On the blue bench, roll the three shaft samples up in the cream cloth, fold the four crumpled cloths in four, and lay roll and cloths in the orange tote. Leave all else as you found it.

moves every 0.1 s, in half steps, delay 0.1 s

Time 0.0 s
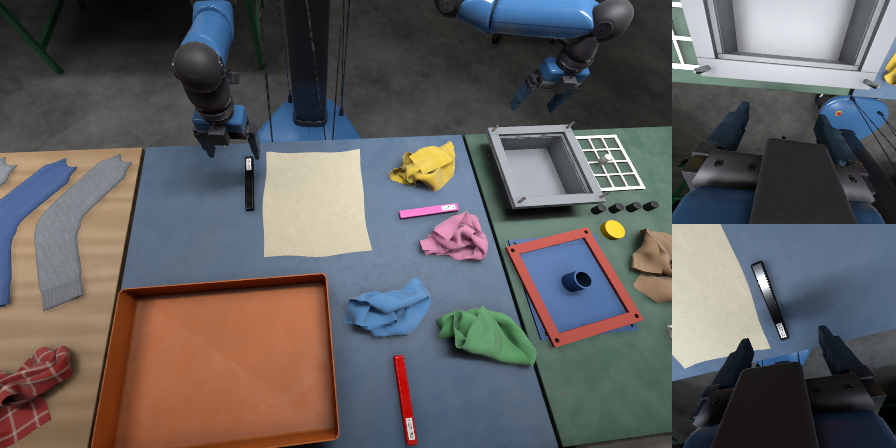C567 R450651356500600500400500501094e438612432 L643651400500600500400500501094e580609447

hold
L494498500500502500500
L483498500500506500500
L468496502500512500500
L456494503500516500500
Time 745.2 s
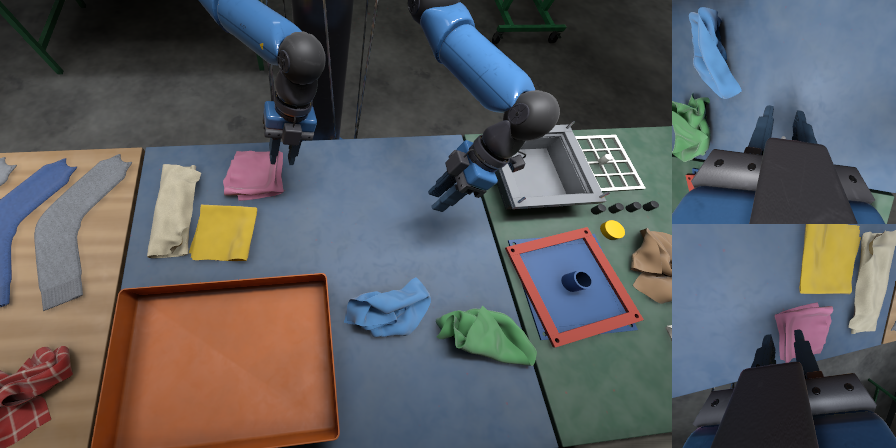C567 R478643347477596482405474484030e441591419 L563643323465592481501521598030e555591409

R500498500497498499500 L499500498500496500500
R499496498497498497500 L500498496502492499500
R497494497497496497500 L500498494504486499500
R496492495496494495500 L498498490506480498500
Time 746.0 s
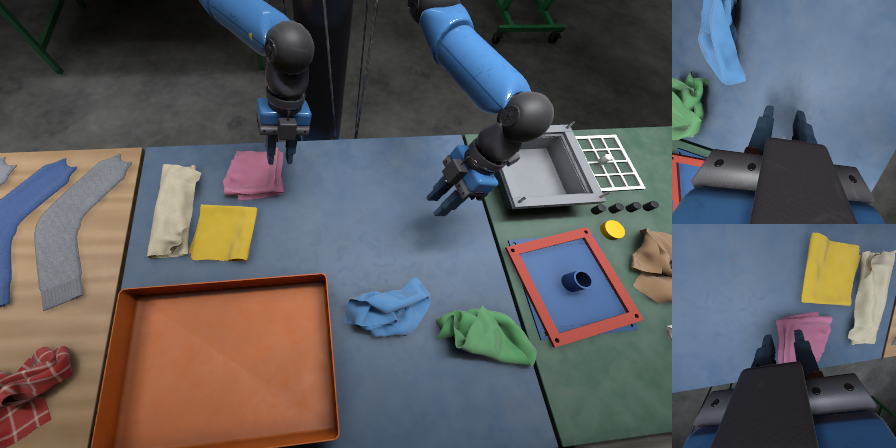C567 R478640345484595474405478478030e438590423 L562643319473594479477515596030e555591408

R494486491492488490500 L500498483509466496500
R495486493490488491500 L498498484507466497500
R497486493491488493500 L498498484508466499500
R497486493491488493500 L498496484510466498500
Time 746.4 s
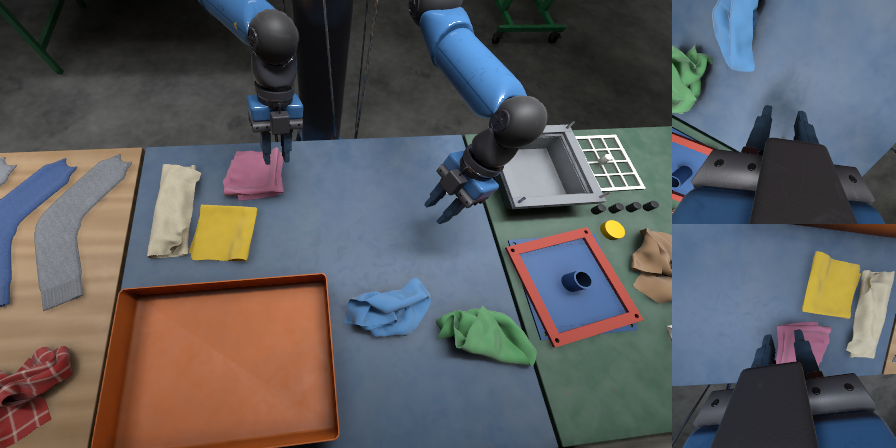C567 R476637343493594467406483470030e436589428 L562642316480596479453509588034e555591406

R496486491491488493500 L498496484509466496500
R494486491491488493500 L496498484509466496503
R494484491493490492500 L498498484508466499500
R495486493493490492500 L498498484508466499504
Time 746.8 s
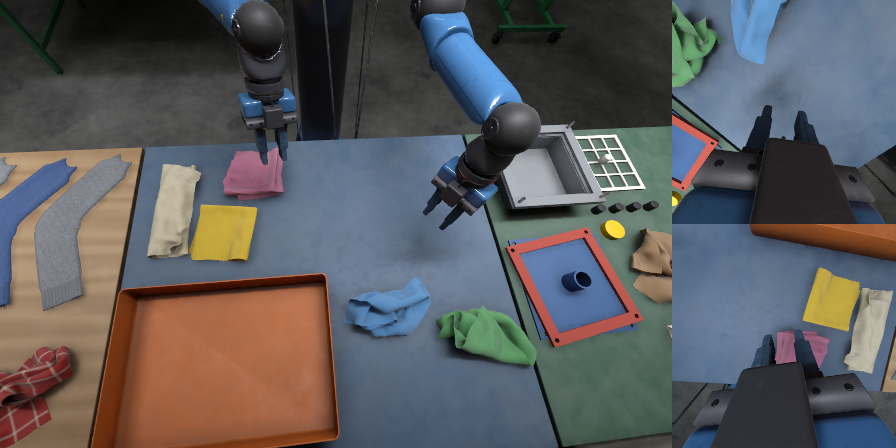C567 R475634341503592460408486462030e434588434 L561642311487598482429504571037e555590401

R497486493490488491500 L498498484508466499500
R497486493491488493500 L498498484508466499500
R495486493491488493500 L498500484508466499500
R496486491490488491500 L498500484506466500500
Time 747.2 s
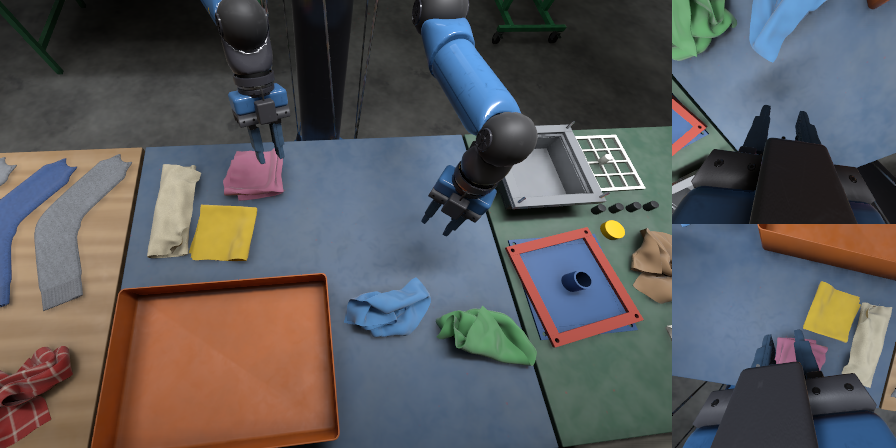C567 R475631340512588454412488455030e434587438 L561642308493599486413501550038e555589395

R496486491492488490500 L496500484506466500500
R497486493493488492500 L499500486506466500500
R497488493493488492500 L498500484506466500500
R496488491492490490500 L498502484504466500500
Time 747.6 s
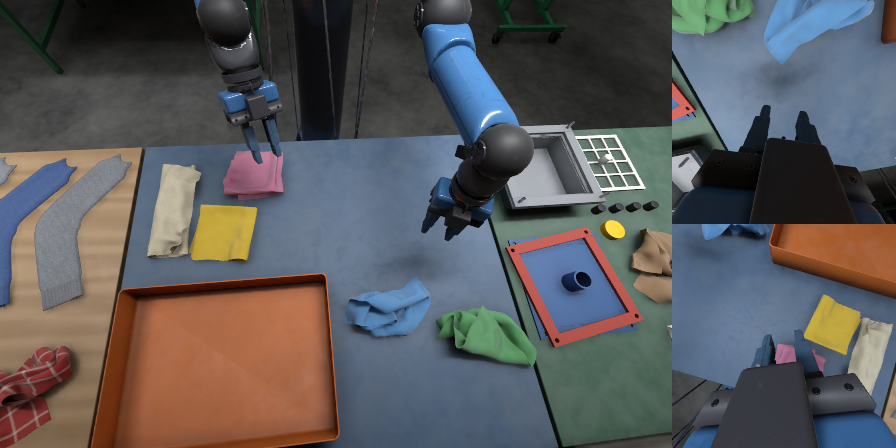C567 R474628338521585451415491448030e435586441 L560642305496599489404499529038e555588392

R494488491492490490500 L498502484504466500500
R495488493492488490500 L499504486504466500500
R497488493492488490500 L500504483503466501500
R496488491492490490500 L500504483503464501500
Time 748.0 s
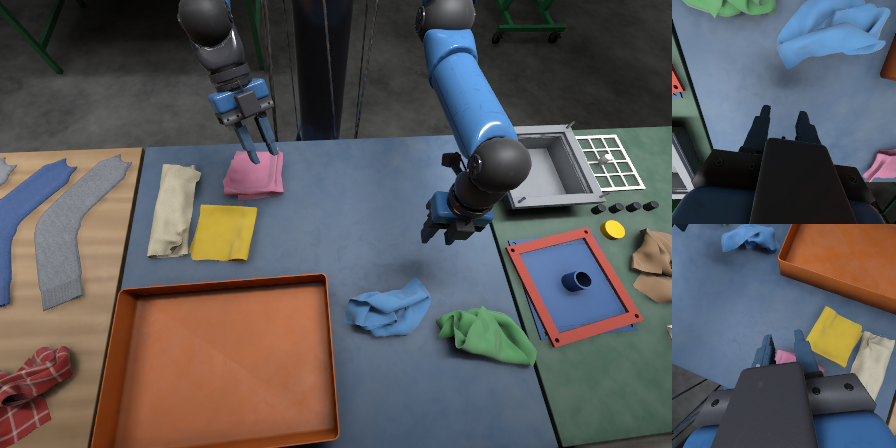C567 R473625336532579448420494441030e440585445 L560643301498600491400498499038e555587385

R496490491493490492500 L498504484502464499500
R496490491492488490500 L498504484502466499500
R496490489494488490500 L498504484501466502500
R496490489494490490500 L498504484501466502500
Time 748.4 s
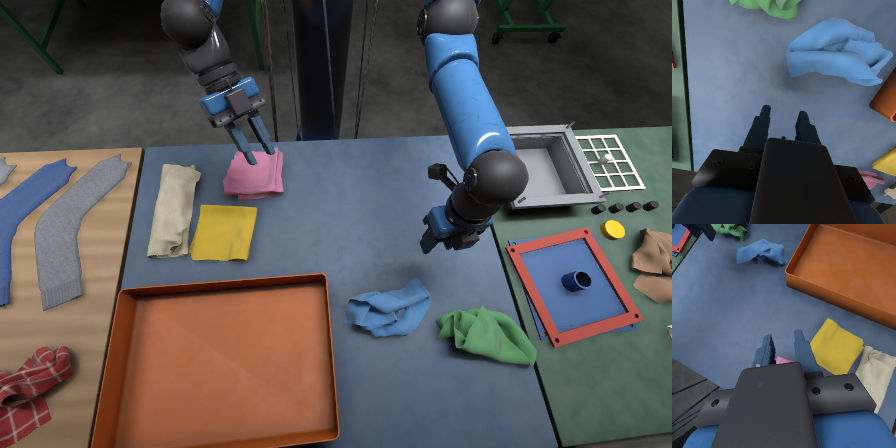C567 R472623334541574447424496435030e443586445 L560644297500600493403498476038e555586382

R496490491492490490500 L499506486503466501500
R496490491492490490500 L500506483503464501500
R496492491494488490500 L500506483501464502500
R496492491494488490500 L498504484501466502500
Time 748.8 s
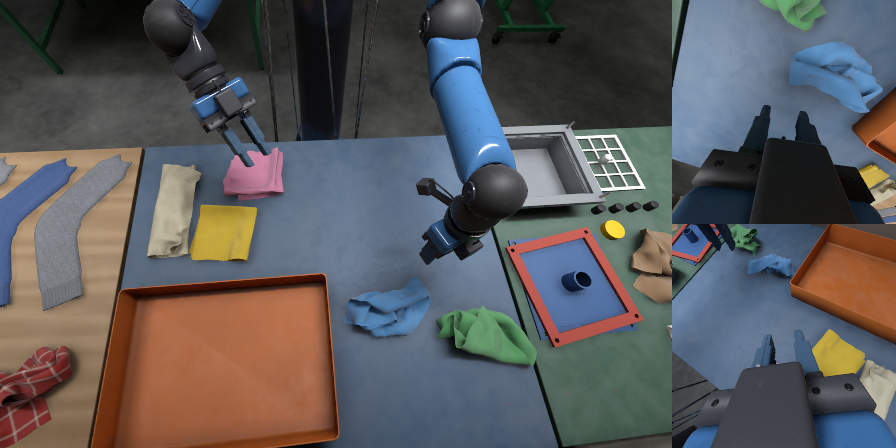C567 R471621332551568447429498429030e447586443 L559645294501600494413498451038e555584378

R496490491494490490500 L499504486503466501500
R496490491494490490500 L499506486503464501500
R496490489494490490500 L498506484501464502500
R496490491494490490500 L498504484501466502500
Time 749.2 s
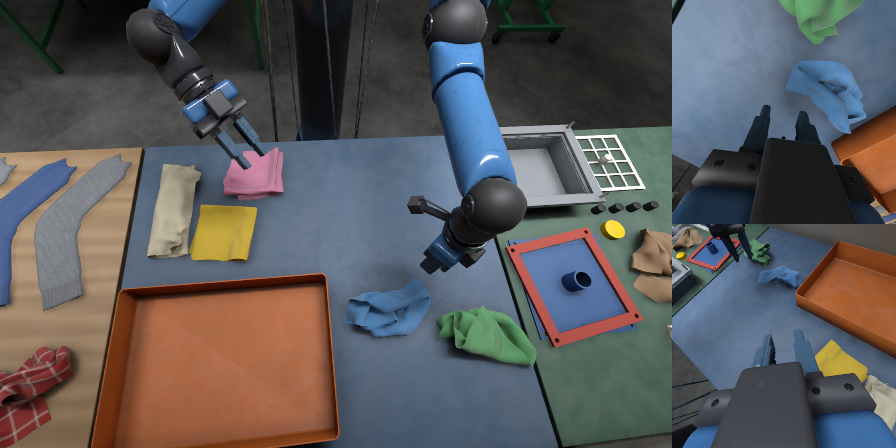C567 R471619330560560448435499424030e450587439 L559646290501600496430498429038e555582373

R496490491494488490500 L500504483503466501500
R494492491492488490500 L499506486503466501500
R494492491492490490500 L498504484503466501500
R496490491494490490500 L498504484503464501500
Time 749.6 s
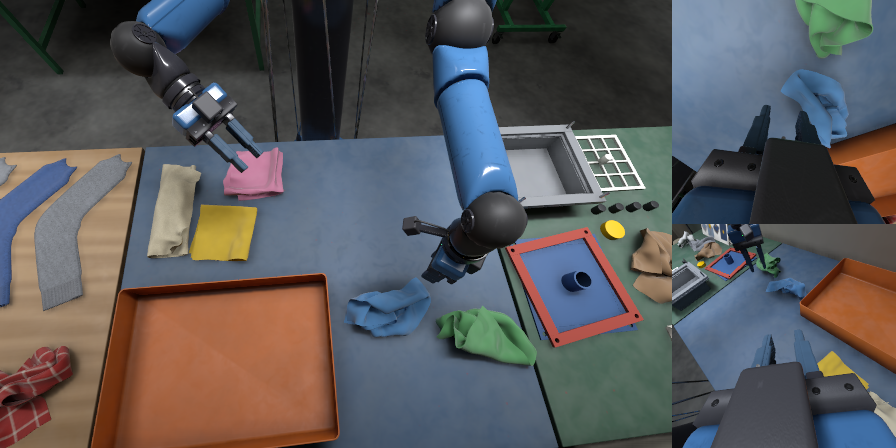C567 R469618328569553451442500419030e451589434 L558648287501600498451499413038e555579368

R496490491494488490500 L498504484500464500500
R494490491494488490500 L499506486500466500500
R495490493494492490500 L499504486501472502500
R498492494495494493500 L498502490501478502500
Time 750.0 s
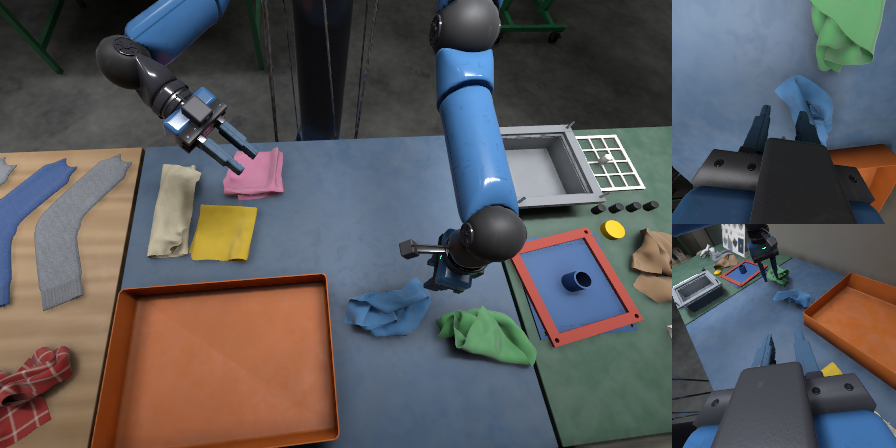C567 R468615325578543454449500414030e450590427 L558649283500600499477499403038e555575362

R499496496496494495500 L500502494500484500500
R499498498499496496500 L499502496500488500500
hold
hold
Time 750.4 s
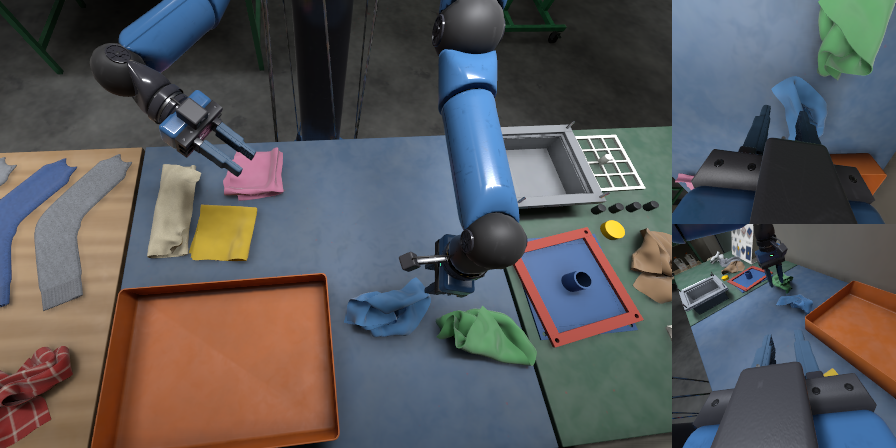C567 R468615325580541456452500412030e450590425 L558650282500600500486500401038e555574360

hold
R500504500 L500504500
R500516500e500516500 L500516500e500514496
R500532500e500534500 L500532500e501530497
R500546500e500542500 L500546500e500538496
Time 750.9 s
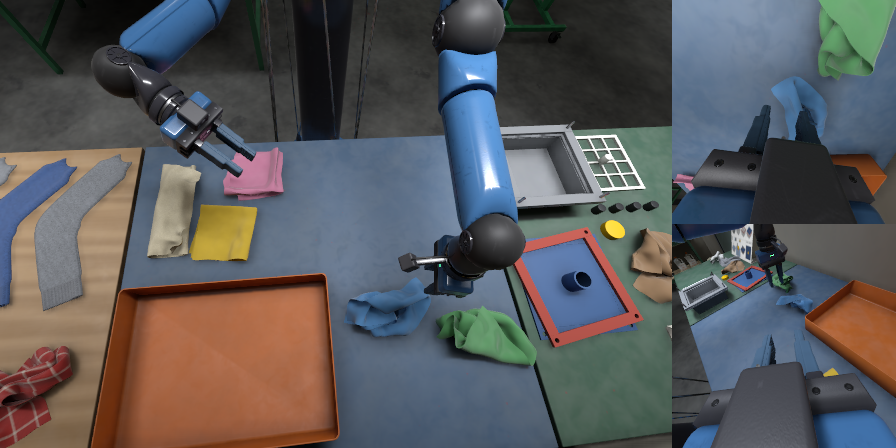C567 R468616325580541456452500412030e450591425 L558651282500600499486500401038e555575360

R500548500e500540500 L502548499e500538496
R500544500e500540500 L500544500e501538497
R500536500e500540500 L500536500500500500500e500540500
R501524502e500540500 L500522500e499542503
